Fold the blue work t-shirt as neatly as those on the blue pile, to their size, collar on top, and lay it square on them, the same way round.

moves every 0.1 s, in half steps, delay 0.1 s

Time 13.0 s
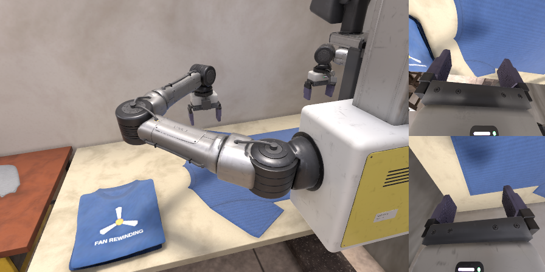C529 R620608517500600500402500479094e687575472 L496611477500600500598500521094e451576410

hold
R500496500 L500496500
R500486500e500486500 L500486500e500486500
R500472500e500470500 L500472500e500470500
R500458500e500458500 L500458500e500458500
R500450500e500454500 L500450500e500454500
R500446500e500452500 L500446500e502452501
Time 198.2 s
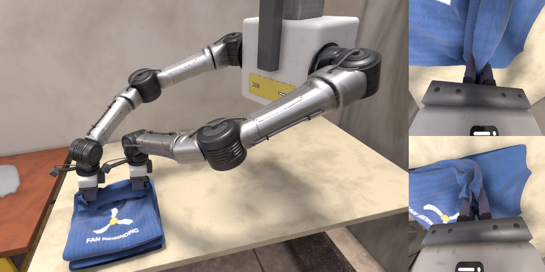C529 R397647417482598500472496596011e442574484 L434648428483598500473495596009e508581383

R494506520503500502500 L494506520
R494506520 L494506520503500502500
R493506519 L496506518
R495506516503500499500 L497506517
R497506512 L496504514503500499500
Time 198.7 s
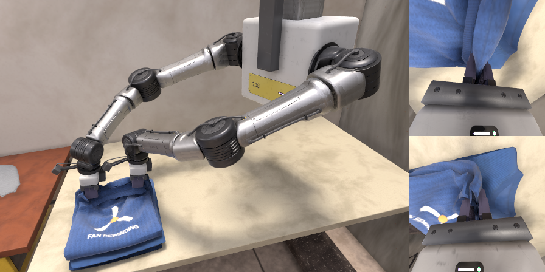C529 R395649421482598501472494596011e441574487 L433649433481598502473493596009e507582387

R496504510502500501500 L496504510
hold
hold
hold
hold
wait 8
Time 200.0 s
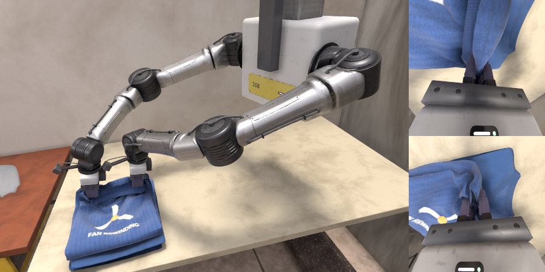C529 R395650423481598502473493596011e441574488 L432650434482598503473492596009e506582390

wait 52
R499500506502500501500 L499500506
R497500512503502502500 L495500511
R497502517 L497502517502500501500
R496504518504500500500 L497504517503500502500
R497506517504500500500e498494503 L498506515
R498506515504500500500 L498506515503500502500
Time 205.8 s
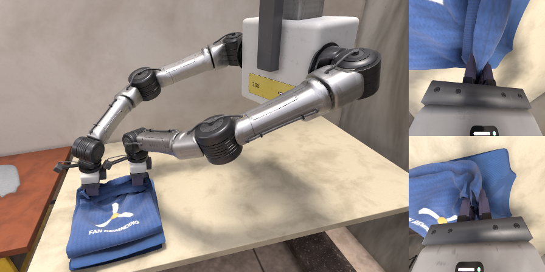C529 R394650426481598504473491596011e441574490 L431650437481598504473491596009e506583393

R497504512 L498506515
R498506511502500501513 L497506512502500501515
R499506506
R500504504502500501527 L498502503502500501529
R499500502 L499502502
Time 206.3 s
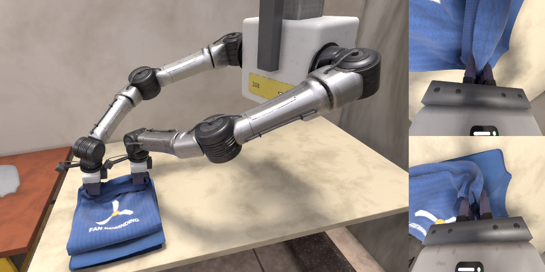C529 R394652429480598505473490596025e441574491 L431652440480598504473490596009e506584395

R499500502500500500523 L501500503502500501540
R498498503 L499498502500500500533
L497498501
hold
hold
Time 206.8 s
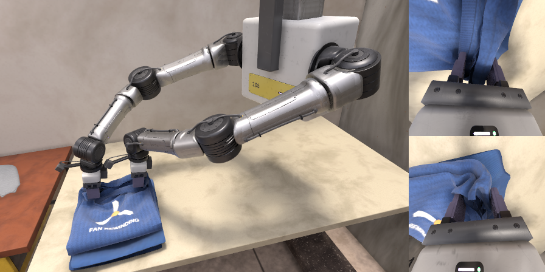C529 R393651429480598505473490596052e440574492 L430651440480598505473490596051e506584396

L502500501
hold
hold
R500496500500500500512 L500496500501500498512
R500492500500500500518 L501492498501500498518
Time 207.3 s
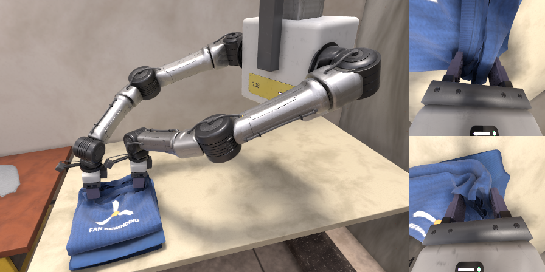C529 R394651429480598505473490596052e440574492 L431651441480598505473490596052e506584396

R501484498498500499500 L501484498
R499478497497500498500 L502478497497500501500
R500468496497498498500 L501468494496500500500
R503460492496498500500 L501460491494498499500
R504456486494500499500 L503456488495498497500e492468483
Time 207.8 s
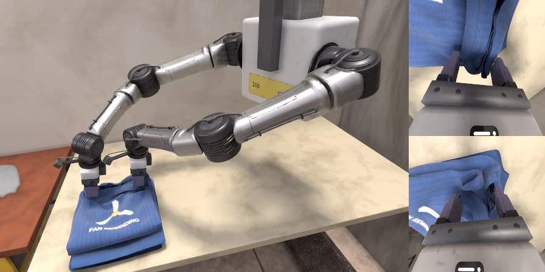C529 R394646429481598503472492596070e439570494 L431646440481598503473492596070e505580393

R504460486495500497500 L504460486
R504468486497500498500 L504468486497500498500
R503478488496498500500 L503478488496500500500
R503490492 L503490495
R501496498 L501498498498500499500
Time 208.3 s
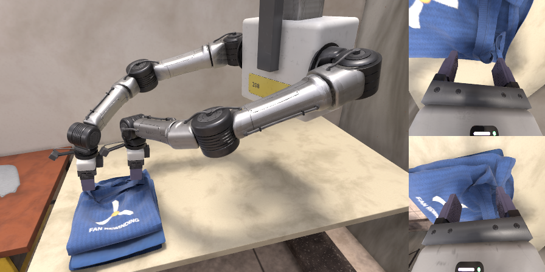C529 R395637425482598498472496596070e438567495 L432637436482598499472496596070e504575389

L500500500
hold
hold
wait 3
R500498500e498498499 L500498500e499502497
Re497502501 Le499506494
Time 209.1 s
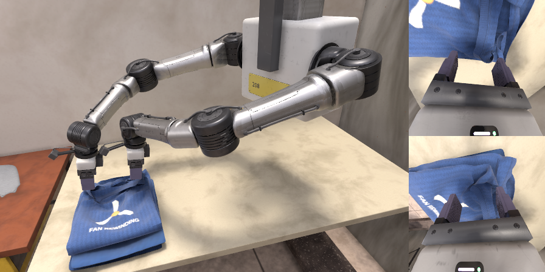C529 R395637425482598498472497596070e438567495 L432637436483598499472496596070e504575389

Re498508503 Le498510492
Re497514505 Le498512492
Re496516507 Le496514491
Re496520507 Le496518491
Re496520507 Le496520491
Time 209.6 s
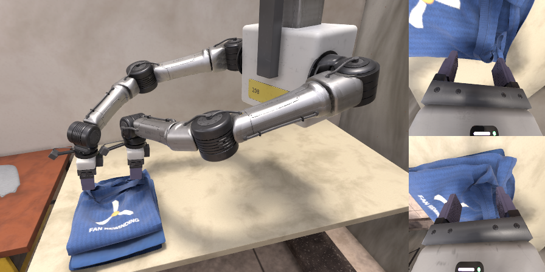C529 R395637425482598498472497596070e437570497 L432637436482598499472496596070e503579387

Re497520505 Le498520492
Re497520505 Le497518493
Re498522503 Le497518493
Re498520503 Le499518494
Re498518503 L500500500e498516496
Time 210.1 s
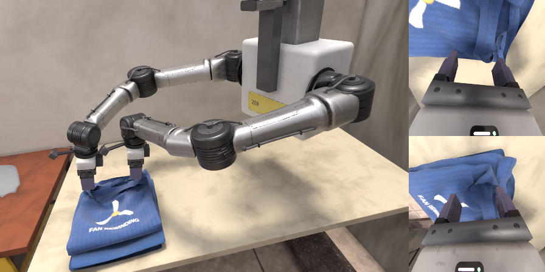C529 R395637425482598498472497596070e437575498 L432637436483598499472496596070e503583385

Re499514502 Le499514497
R500502500e500514500 Le499512497
Re500508500 Le498506499
R500504500
hold
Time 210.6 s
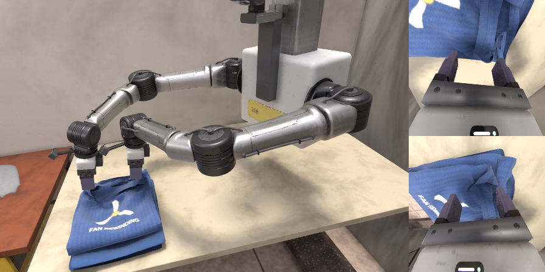C529 R395637425482598498472497596070e437579499 L432637436482598499472496596070e503586384

hold
hold
hold
R505506492502502497485 L499510494502500501485
R510512480506502494469 L497516489502500501469
R514518473506500494500 L497520482503500502500
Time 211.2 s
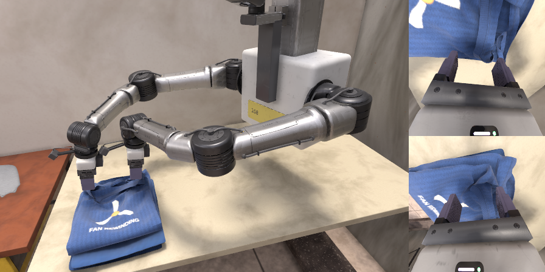C529 R395638424484599499472496596070e437579496 L432638436482598500472495596070e503587384

R514522473508500495460 L497520482504500500460
R513526480508502495467 L497524482506500501460
R513528480508500495461 L496528483506500501460
R511532483508500495500 L497534482505500503460
R511538483507500497470 L497538482503502502460
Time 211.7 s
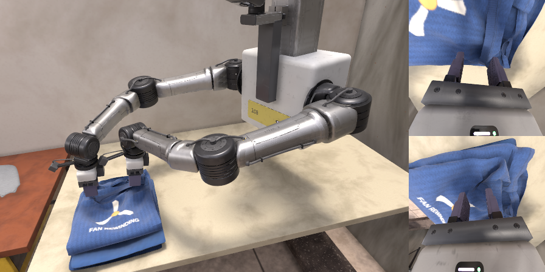C529 R398643419488599505473491596030e438582489 L431643432481598503472491596044e504591381

R508540486504500498500 L501540484504502500465
R505538492504500498500 L500538488
R502532497 L499532494503500502500
R501526498503500499500 L498526499
R501522503 L499518502502500501500
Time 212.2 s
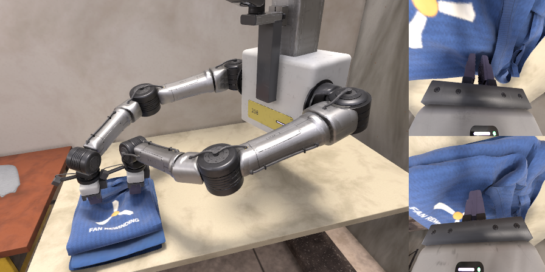C529 R400653416490599510472488595000e441588482 L431654428480598507473488596002e507598379

R500518504502500501500 L501516503
R497514505 L500512504502500501500
R497510505502500501500 L497510505
R497506508 L496506510502500501500
R497504512503502502500 L496504514503500499500
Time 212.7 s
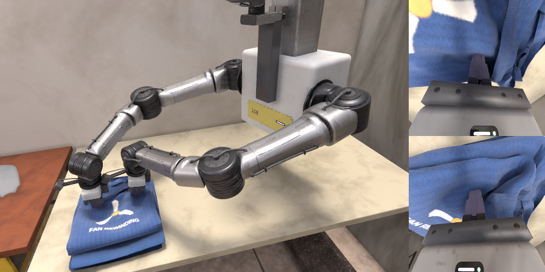C529 R400657417490599511472486595000e441590481 L430657429479598508473487595000e507600380

R497504517504502500500 L496502518504502500500
R497502517504500500500 L494500520
R494502517504500500500e497492505 L494502517503500502500
R494502517503500502500 L494502517503500502500e495498511
R494500517503500502500 L494502517506500501500e495498511
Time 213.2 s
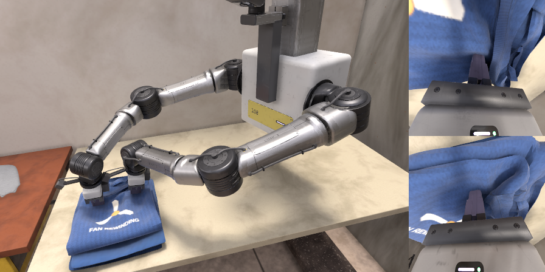C529 R399658420489598515473483595000e441590483 L429657433479597511474484595000e506601383

R494500520506500501500 L493500519506502501500
R493500522506500501500 L494502520506502501500
R493502522506500501500 L496502518
R493500522506500501500 L496500518506500501500
R493500522506500501500 L494500520506500501500
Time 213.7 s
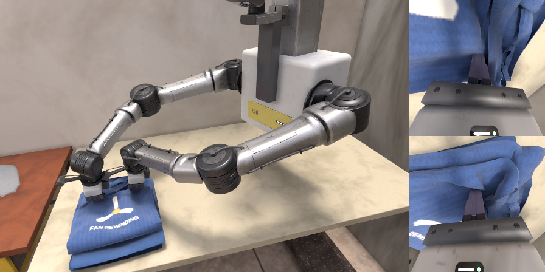C529 R397658425488597519473478594000e440589486 L428658438478596515475479595000e505601386

R492500524506502501500 L493500519506502501500
R492502524506502501500 L493500519507502504500
R491500525508500503500 L494500517508502503500
R493500526508500503500 L497500517508500503500
R493500526508500503500 L496500518508500503500
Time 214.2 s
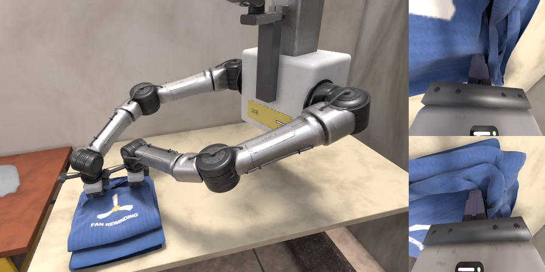C529 R396658431486596525474473593000e439588488 L426658442476595521477473593000e505603389

R493500526508500503500 L494500520508502503500
R493500526508500503500 L494500520508502503500
R491500525508502503500 L493500522508502503500
R491500525508502503500 L493500522508502503500
R492500524508500503500 L493500522508502503500
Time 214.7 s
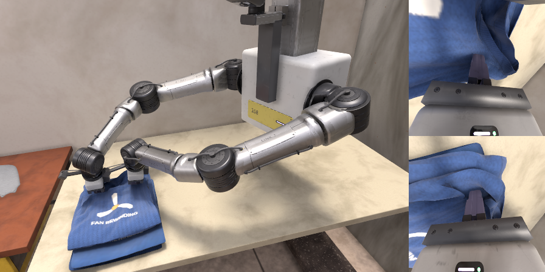C529 R393658438484594532476465591000e438588491 L425658448474592529479466591000e505605392

R494500525508500503500 L494500520508500503500
R493500522508500503500 L493500522508500503500
R493500522508500503500 L492500524508502503500
R494500520508500503500 L492500524508502503500
R494500520510500504500 L493500522508502503500
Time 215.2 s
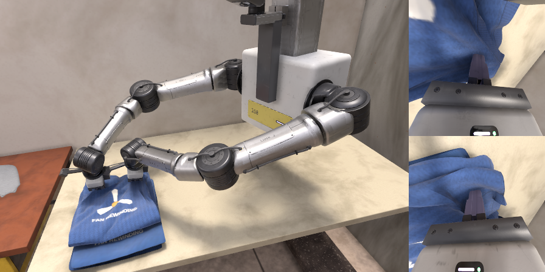C529 R392658444482591538477458588000e438587493 L423658453473590535481459589000e505606396

R494500520510502504500 L494500520508502503500
R494500520508502503500 L494500520508502503500
R494500517506500501500 L494500520508500503500
R497498512504500500500e498492499 L496498514
R500494504503500499510 L499496506502500501510
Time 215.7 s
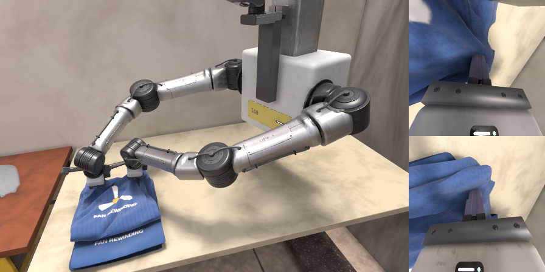C529 R390658449481588544478452585000e438587494 L421657458472587541482453587000e505607399

R501490498498500499507 L500492500500500500507
R500486500498500499511 L500488500498500499511
R499482502498500499500 L500482500497500498500e495480497
R500476500496500500516 L499478502496500500520
R499472497494500499500 L498474499494498499500
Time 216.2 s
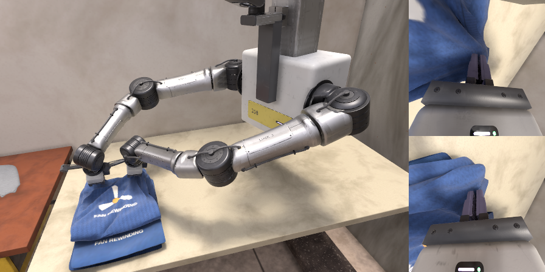C529 R390655449481588544478452585006e438585495 L421655459472587541482454587004e504606398

R501468498492500497517 L501470498494498499522
R501466494490500496500 L503464495492498497500
R501460487488498497517 L506462487488498497519
R504456474484498499500 L510456476484498495500
R506454468481498500519 L516454467483498494520
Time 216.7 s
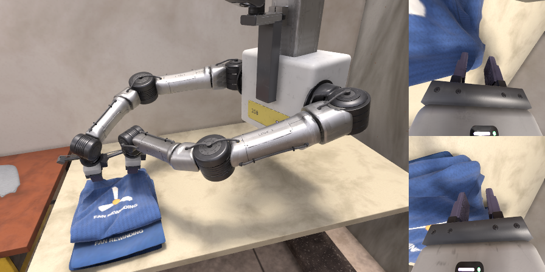C529 R391646448483591537477460589040e437580499 L422647457473590534480460590040e503599397

R507454462479498499500 L518454464483496494500
R508454460480498497515 L517456466483496494515
R508460465482498498500 L514460466483496494500
R505466470484500499500e500482500 L513466472484498495500e497460486
R502480482491500499500 L508480484e499474490
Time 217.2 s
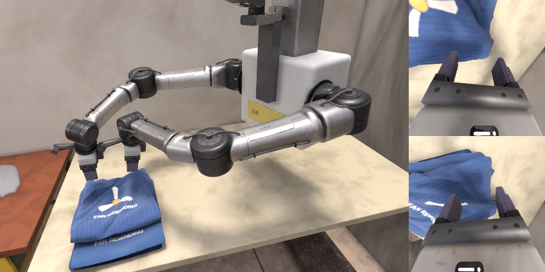C529 R393634438483597519475477594070e436575501 L426634448477596517475477594070e502588390

L503492495
hold
R502502501
hold
hold
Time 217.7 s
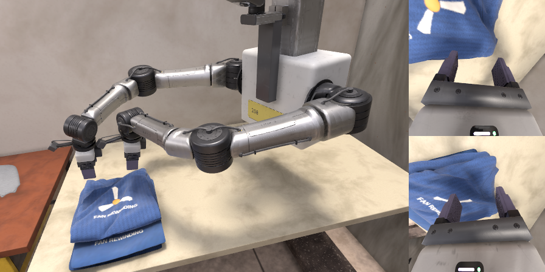C529 R393632436483597517475479594070e436574501 L427633447478596515475479595070e502587389

B501503500
B504513500
B509526500
B515540501
B519551501
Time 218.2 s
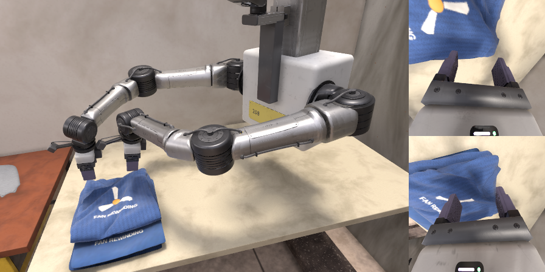C529 R394632430483597517475479594070e439574491 L429633441478596515475479595070e504587380

B521557501
B521559501
B520557501
B519552501
B516543501
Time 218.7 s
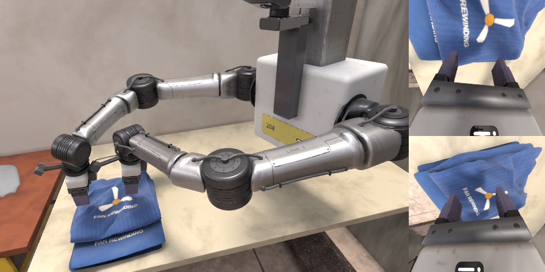C529 R401632401483597517474479594070e444574466 L435633411478596515475480595070e510587355

B511531501
B506517500
hold
hold
hold
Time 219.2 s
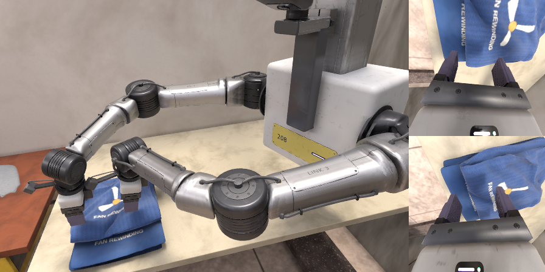C529 R404632386483597517474479594070e447574451 L438633396478596515475479595070e513587340

hold
hold
hold
hold
R498506499 L503506502
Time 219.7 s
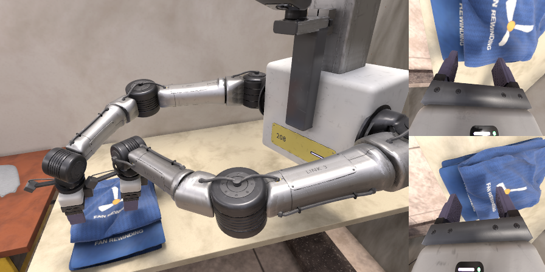C529 R404632386483597517474479594070e447574451 L438633397478596515475479595070e513587340

R498512496500500500496 L509512501500500500496
R497520493498500499500 L512520500499500497500
R497524493498500499492 L513524501499500497492
R495530492498500499500 L517530503499500497500
R495534492498500499495 L518534504499500497495
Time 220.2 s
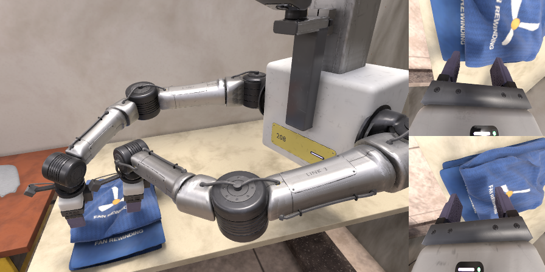C529 R403637385484597516474480594062e447577449 L440637397479597515474480595062e514590339

R495538492499500497500 L517538503499500494500
R495538492499500497494 L517540503499500494495
R495540492497500498500 L513540501498500496500
R497542493497500498495 L512540500498500496495
R498542496 L511542502499500494500
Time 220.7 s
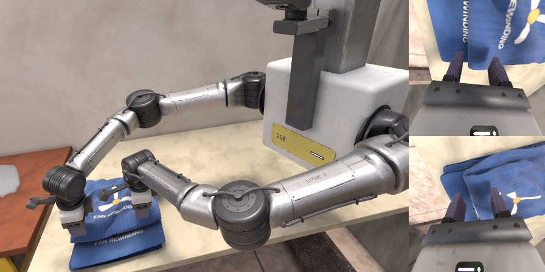C529 R402647383486598514474482595047e448583445 L444647398482598513474483595048e515596339

R498540496498500499500 L508540503499500494500
R498538496497498498500 L506538501
R499534497 L503534499499500497500e499508509
R500530500499500497500 L503530499499500494500e500508512
R500528500 L503526499
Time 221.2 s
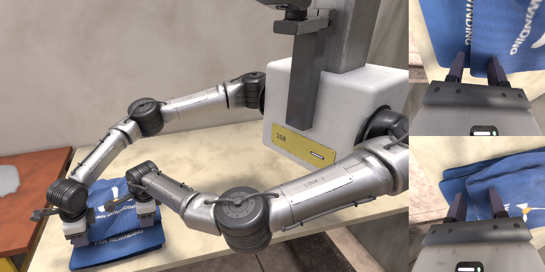C529 R402657382488598513473484595047e449589443 L446657398486598512473484595047e515600342

R500522500498500499500e501506494 L502522501499500497500
R501520498 L500518500499500497500
R501514498498500499500 L500514500
R500512500 L500512500
R502510501 L501510498498500499500
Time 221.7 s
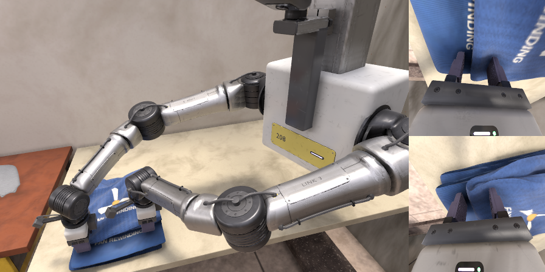C529 R401661382489599512473485595047e450591441 L446661398489599512473485595047e515602344

hold
R502508501498500499500
hold
hold
hold
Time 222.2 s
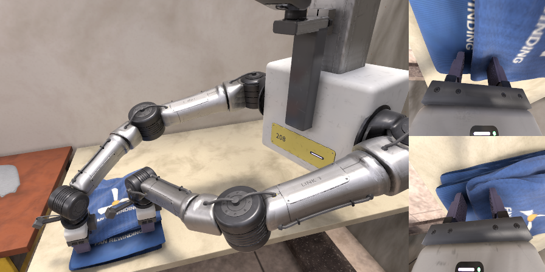C529 R401661382489599512473486595047e450591441 L446661398489599512473486595047e515602344

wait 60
R502508504500500500494 L502508501500500500494
R500508507502500501489 L501508503502500501489
R499508509503500502500 L501508506504500500500
R499508509506500501484 L500508507506500501484
R498506511506500501500 L499506509505500503500
R500506507505500503490 L501506503505500503489
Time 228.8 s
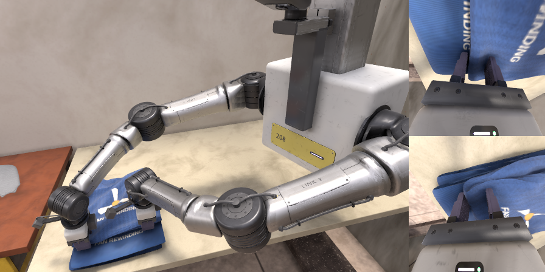C529 R401661384488598516473481594032e450591441 L446661400488598516473481595032e516603344

R502508504505500503500 L502508501506500501500
R501508506506502501492 L502508501504500500492
R500508507506502501500 L502508504503500502500
R503510507504500500494 L502508504503500502494
R503508507503500502500 L502508504504500500500
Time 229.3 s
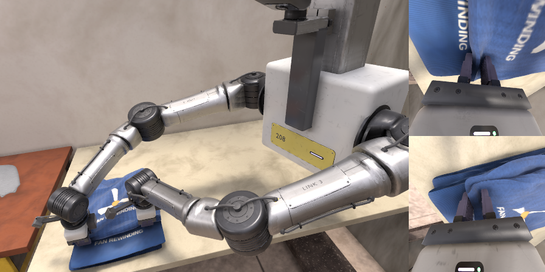C529 R400661385487597521474476593017e450590439 L445661401486597521474476593018e516604343

R502508508503500502492 L501508506504502500491
R501508510502500501492 L502508508502502501492
R502508508500500500494 L501510506500500500494
R504508509500500500494 L502510504498500499495
R504512509501500498495 L504510505500500500494
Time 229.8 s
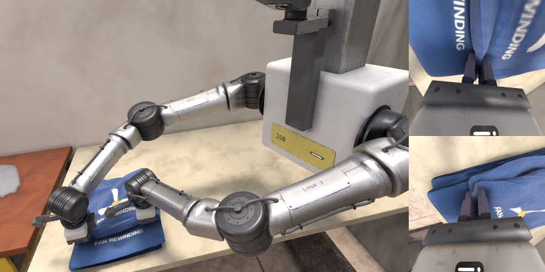C529 R400660385485596522474474593009e450590440 L445660402486596523474474593011e516604343

R502512508501502498495
L503510502500500500495
hold
hold
hold
L506512501
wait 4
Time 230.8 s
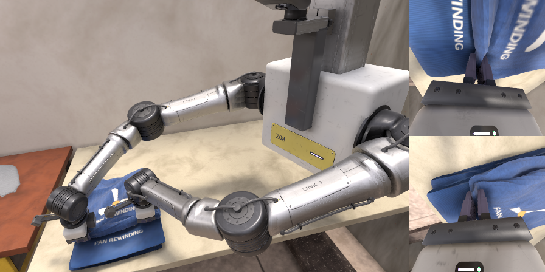C529 R399660386486596522474475593008e450590440 L445660402486596524475473593008e516604343

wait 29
R506510506 L506510501
R507508504 L507508500
R505506503 L506504499
R506502501 L507502497
R506500499502500501500 L508500495
R505500496 L507498493
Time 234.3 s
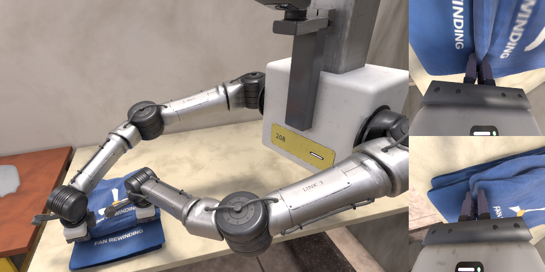C529 R400659386486596523474474593008e450589440 L445659402486596523475474593008e516604342

R504498493503500499500 L506496490501500498500
R504496490 L507496488503500499500
R504496486502500501500 L507496485
R504496486502500501500 L507498485502500501500
R502496485 L506498483
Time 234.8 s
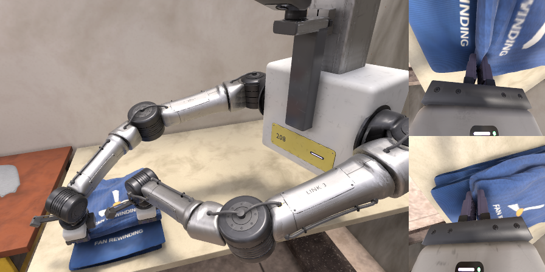C529 R401658383485596525474472593008e450589437 L446658399486596525475472593007e517604338

R503498480502500501500 L508498479502500501500
R505498477503500502500 L509498478503500502500
R505500477504500500500 L510500476504500500500
R504500479504500500500 L509500478e509498475
R503500483 L507500481503500499500e508496476
